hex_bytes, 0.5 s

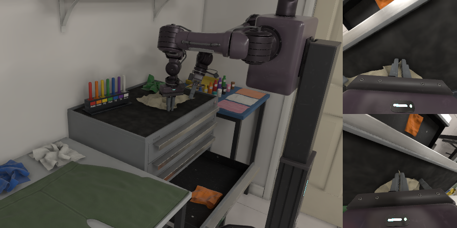R 137 539 1529, -27 93 -25, -7 -27 -96, 2. L 31 572 1429, -2 100 3, -90 0 -43, 8. Base. Camera 1545, 3 39 92, 100 -7 0

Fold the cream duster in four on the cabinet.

800800800800800800FFF80280880C80C810801F87800800800
